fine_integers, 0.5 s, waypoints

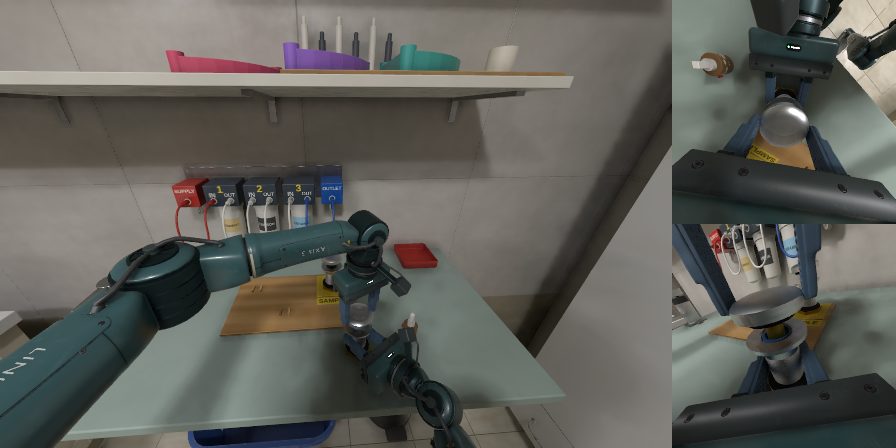R 475 -99 41, 84 51 -18, 52 -86 -1, 40. L 472 -101 120, 2 2 -100, -43 90 1, 64. Base. Camera 120 -10 520, 89 -10 -45, -11 -99 0
47534,-9916,4126,-20982,-5804,-17477,3985,47201,-10147,11996,-6800,30403,228,6425,0,0,0

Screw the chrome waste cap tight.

47557,-9987,3957,-21017,-5766,-17415,2999,47184,-10100,12013,11357,29179,592,6109,-19,-8,1
